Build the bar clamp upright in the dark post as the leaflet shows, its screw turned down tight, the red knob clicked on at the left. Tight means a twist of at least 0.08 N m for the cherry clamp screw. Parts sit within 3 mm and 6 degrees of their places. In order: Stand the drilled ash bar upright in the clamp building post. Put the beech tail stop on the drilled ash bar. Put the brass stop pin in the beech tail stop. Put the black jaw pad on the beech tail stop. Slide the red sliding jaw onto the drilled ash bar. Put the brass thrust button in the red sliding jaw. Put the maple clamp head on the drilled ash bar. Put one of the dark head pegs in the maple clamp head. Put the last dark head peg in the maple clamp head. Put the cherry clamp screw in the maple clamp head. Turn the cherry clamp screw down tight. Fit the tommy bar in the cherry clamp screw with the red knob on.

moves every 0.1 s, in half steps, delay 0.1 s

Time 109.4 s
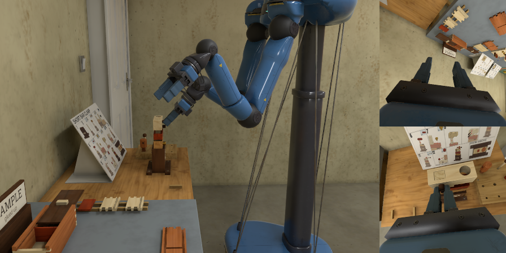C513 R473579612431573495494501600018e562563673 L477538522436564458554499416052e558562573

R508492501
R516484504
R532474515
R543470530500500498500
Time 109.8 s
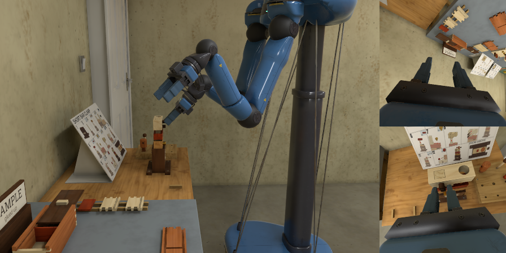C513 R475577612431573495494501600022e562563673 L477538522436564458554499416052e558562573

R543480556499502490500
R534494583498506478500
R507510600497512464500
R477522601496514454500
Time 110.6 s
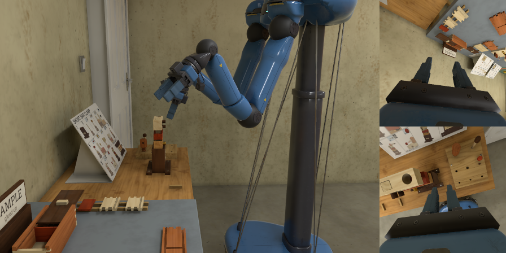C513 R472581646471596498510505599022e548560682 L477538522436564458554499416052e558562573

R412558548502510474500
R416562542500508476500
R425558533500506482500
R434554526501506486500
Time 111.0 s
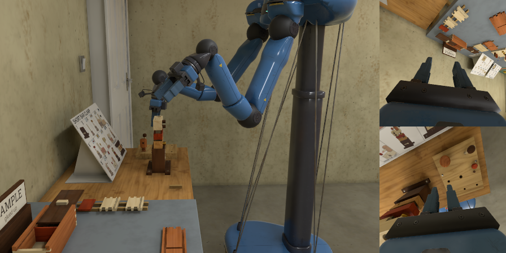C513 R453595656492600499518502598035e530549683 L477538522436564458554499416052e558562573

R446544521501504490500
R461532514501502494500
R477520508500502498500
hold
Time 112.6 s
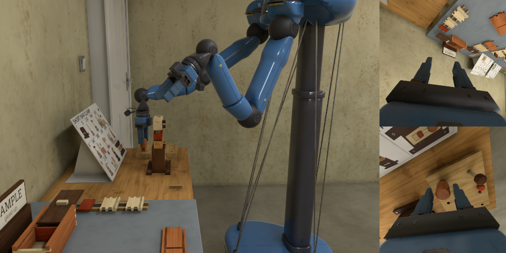C513 R442615660500600500521500598049e515533682 L477538522436564458554499416052e558562573

R500502500
hold
R500500500500500500471
hold
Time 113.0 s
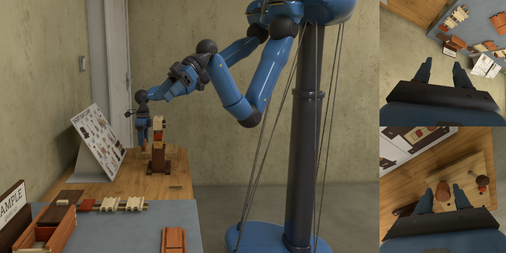C513 R442616660500600500521500598049e515532682 L477538522436564458554499416052e558562573

R500498500
hold
hold
hold
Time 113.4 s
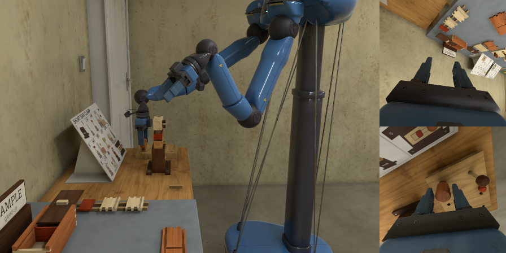C513 R442615660500600500521500598033e515532682 L477538522436564458554499416052e558562573

hold
hold
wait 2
R502496500 L500496500
R502486500e502490500 L500486500e500486500
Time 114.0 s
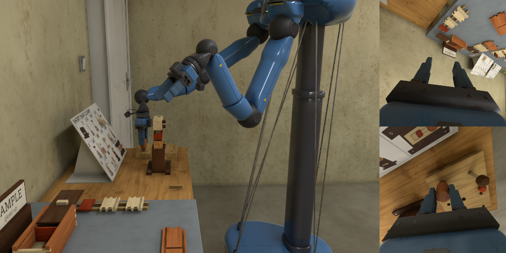C513 R442615660500600500521500598033e515533682 L477538522436564458554499416052e557562573

R500472500e500468500 L500470500e500470500
R500458500e500460500 L502458502e500460500
R502448502e506468501 L502450502e494456497
R502448502e506468501 L502450500e494456497
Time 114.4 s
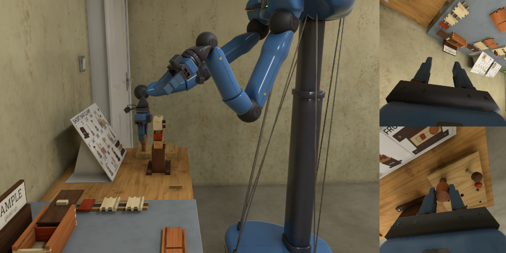C513 R442606660500600500521500598033e516526682 L477529522436564458554499416052e557554573

R502458500e500460500 L500456500e498458498
R500460500e500458500 L500458500e500460500
R500458500e500460500 L500460500e500460500
R500458500e500460500 L502460500e500460500
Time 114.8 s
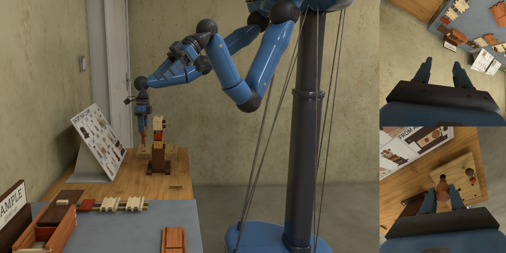C513 R442597660500600500521500598033e516517682 L477519522436564458554499416052e556545573

R500462500e498458500 L502462500e502462502
R500462500e500460500 L500462500e502462502
R502462500e500462500 L500462500e502462502
R500466500e498456498 L500466500e504462504
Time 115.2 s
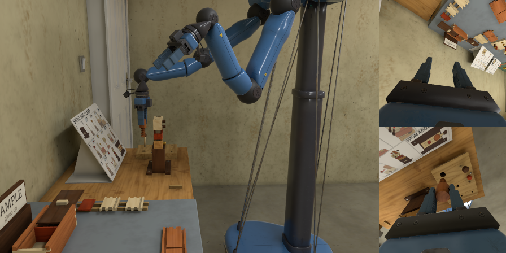C513 R442588660500600500521500598033e516508682 L477511522436564458554499416052e557536573

R500478500e494456499 L500478500e509470505
R500490500e496476498 Le506486503
Re500496500
R500498500 L500498500
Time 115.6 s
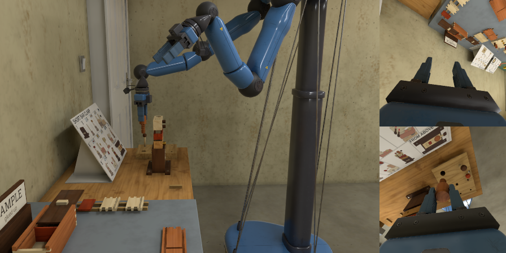C513 R442586660500600500521500598033e515502682 L477508522436564458554499416052e558532573

hold
hold
R503484494
R511466487
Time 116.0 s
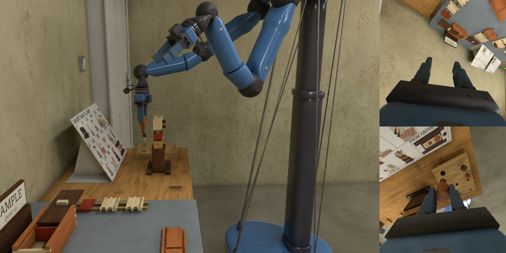C513 R442585660500600500521500598033e515503682 L477508522436564458554499416052e558532573

R520446476
R525430466
R530418455 L502498500
R533416449500498498500
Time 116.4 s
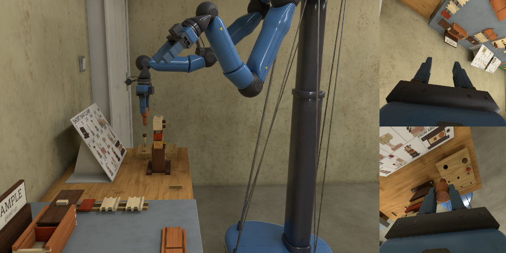C513 R446572654499600500521500598033e521510681 L477508522436564458554499416052e558532573

R539422442
R542430436
R548444429498498500500
R551464425
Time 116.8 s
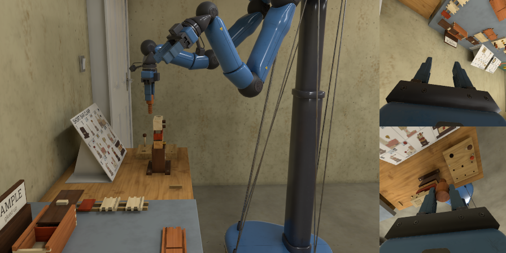C513 R456555638499600499520501598033e527513674 L477508522436564458554499416052e558532573

R546488431
R537506442
R523514464500498498500
R510514483
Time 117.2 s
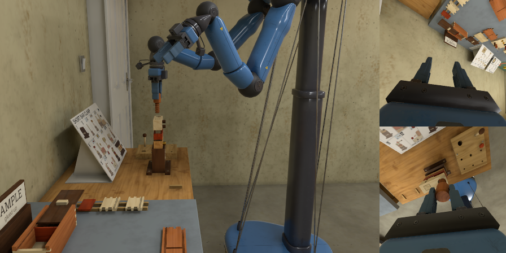C513 R465555626500600499519501598033e531513668 L477508521436564458554499416052e558532573

R504506496
R502502500
hold
hold
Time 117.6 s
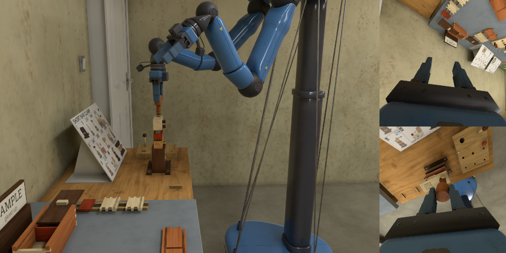C513 R465556625500600499518501598033e531514668 L477508522436564458554499416052e558532573

hold
hold
R498500500
R498504500500500502500
R500508500
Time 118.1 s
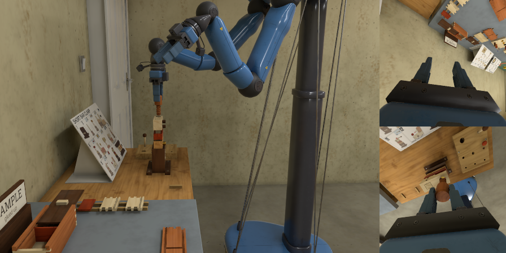C513 R465556625500600499518501598033e531514668 L477508522436564458554499416052e558532573

R502508500
R502508500
R500508500
R500510500
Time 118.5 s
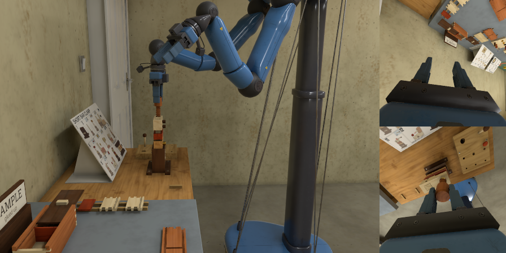C513 R465557625499600499518501598033e531514668 L477508522436564458554499416052e558532573

R500500500
hold
hold
hold
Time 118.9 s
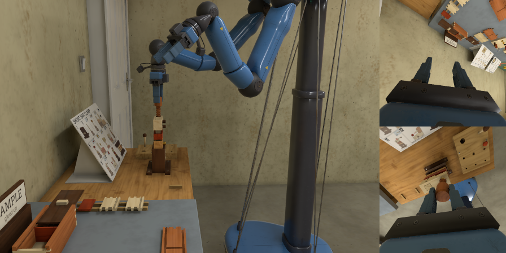C513 R465557625499600499518501598033e531514668 L477508522436564458554499416052e558532573

hold
hold
hold
R500500500498548500500
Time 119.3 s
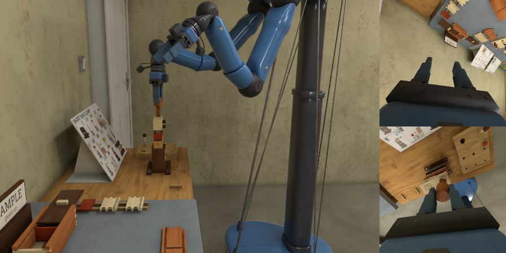C513 R465557625499600499518501598033e531514668 L477508522436564458554499416052e558532573

R500502500498596500500
R500502500500612498500
R500500500500612498500
R500500500498612500500
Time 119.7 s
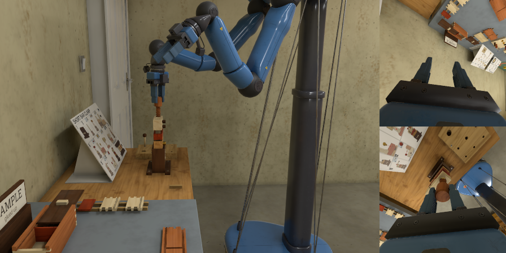C513 R465558625499600499569501572033e532514668 L477508522436564458554499416052e558532573

R500502500498614500500
R500500500498614498500
R500500500498612498500
R500500500498612498500
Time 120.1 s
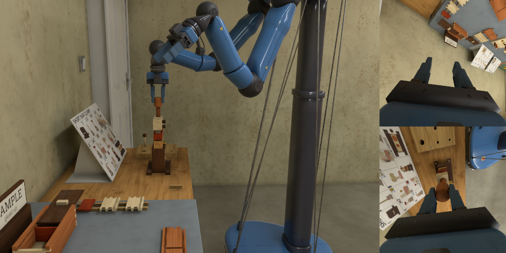C513 R465558625499600499599501484033e532514668 L477508522436564458554499416052e558532573

R500500500498612498500
R500500500498614498500
R500500500498614498500
R500500500498612500500
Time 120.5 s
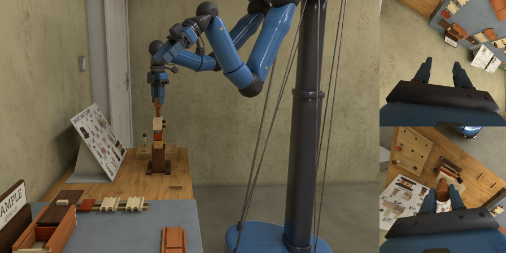C513 R465558625499600499551500414033e532514668 L477508522436564458554499416052e558532573

R500500500498612500500
R500500500498614498500
R500500500498614498500
R500500500498612500500
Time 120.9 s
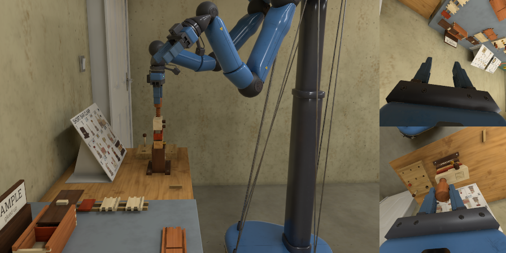C513 R465559625500600499468499405033e532514668 L477508522436564458554499416052e558532573

R500500500498612500500
R500500500498612500500
R500500500498614500500
R500500500498614500500
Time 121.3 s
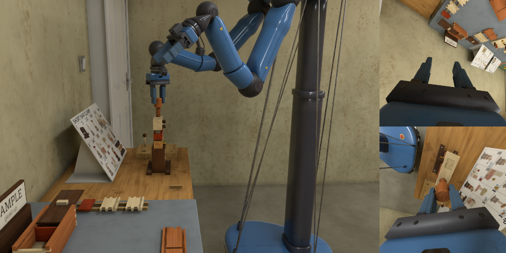C513 R465559625499600499407499462033e532514668 L477508522436564458554499416052e558532573

R500500500498612500500
R500500500498604500500
R500500500500592500510
R500500500500570500500
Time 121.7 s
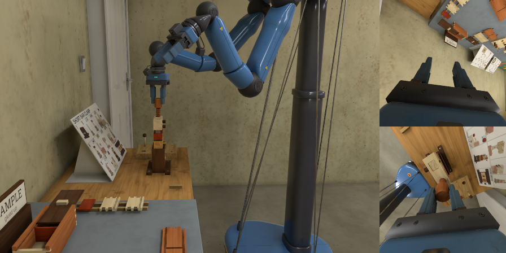C513 R465559625499600498409500542033e532515668 L477508522436564458554499416052e558532573

R500500500500546500500
R500500500500524500500
hold
hold
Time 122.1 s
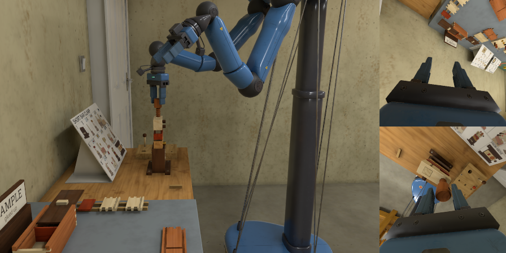C513 R465559625499600499426500567043e532514668 L477508522436564458554499416052e558532573

hold
hold
R500500500500452500500
R500500500500402502500
R500500500500386502500
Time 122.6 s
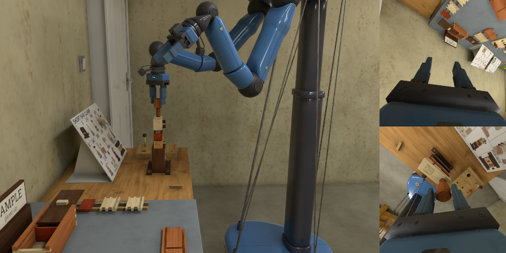C513 R465559625499600498407499536043e532514668 L477508522436564458554499416052e558532573

R502500500502386502500
R502498500502386502500
R500498500502386502500
R500500500502386500500
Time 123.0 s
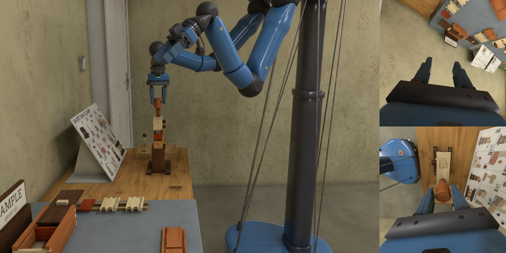C513 R465559625499600499412498452043e532515668 L477508522436564458554499416052e558532573

R500500500500386500500
R500500500500386502500
R500500502502386502500
R502498500502386502500
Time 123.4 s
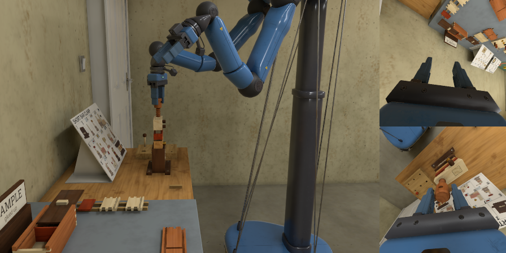C513 R465559625499600499481499402043e532514668 L477508522436564458554499416052e558532573

R502498500500386502500
R500500500502386500500
R500500500502386502500
R500498500500386502500
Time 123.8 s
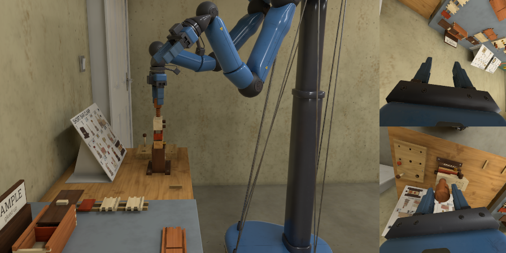C513 R465559625499600499563500422043e532514668 L477508522436564458554499416052e558532573

R500500500502386502500
R500500500502388502500
R502500500502386502500
R502498500502386502500
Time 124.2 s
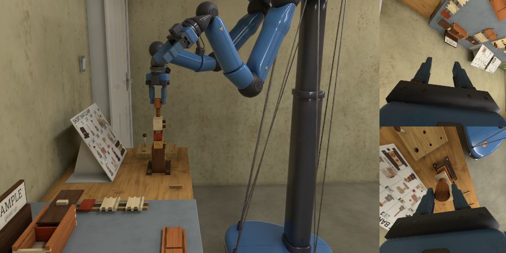C513 R465559625499600499600501498043e532514668 L477508522436564458554499416052e558532573

R500498500502386500500
R500500500500386500500
R500500500500386502500
R500500500500386502500
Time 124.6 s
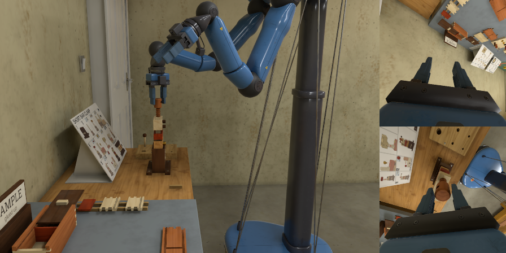C513 R465559625499600499573501568043e532514668 L477508522436564458554499416052e558532573

R500498500502388502500
R500498500502396502500
R502500500500408502477
R502500500500430500500
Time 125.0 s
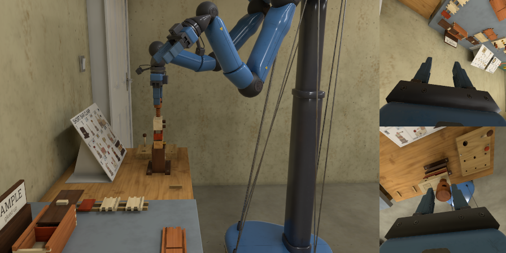C513 R465559625499600499492501600043e532514668 L477508522436564458554499416052e558532573

R500500500500454500500
R500498500500476500500
hold
R500500500
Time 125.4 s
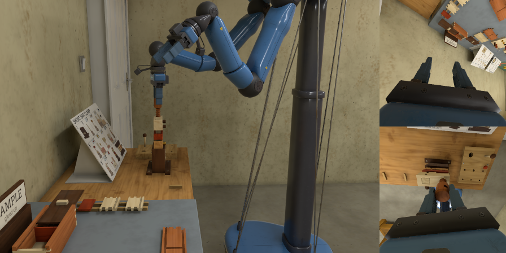C513 R465559625499600499470501595033e532514668 L477508522436564458554499416052e558532573

hold
hold
hold
R500500500500548500500
R500500500500598500500
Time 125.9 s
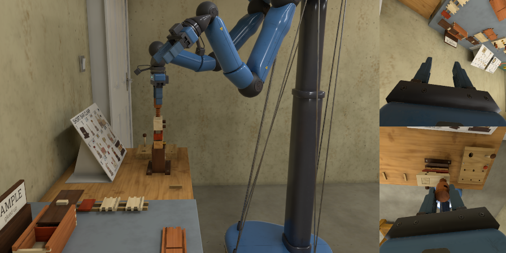C513 R465559625499600499485501599033e532514668 L477508522436564458554499416052e558532573

R500500500498612500500
R500500500498614498500
R500500500498614498500
R502500500500614498500
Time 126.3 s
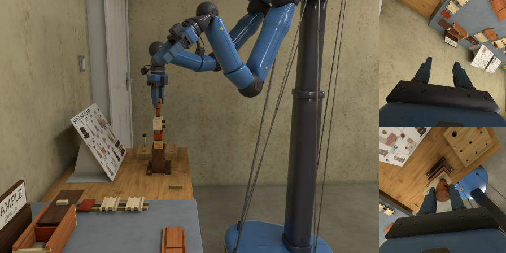C513 R465560625499600499566502575033e532514668 L477508522436564458554499416052e558532573

R502500500498614498500
R500500500498614500500
R500500500498614500500
R500500498498614498500
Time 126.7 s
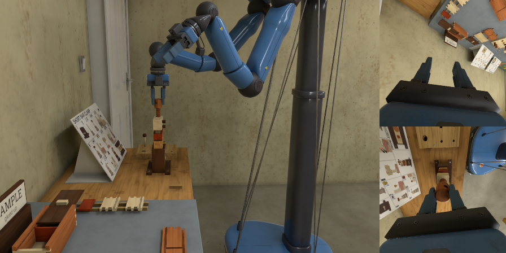C513 R465560625499600499600501509033e532514668 L477508522436564458554499416052e557532573

R500500500498614498500
R502500500498614498500
R502500500498614498500
R500500498498614498500
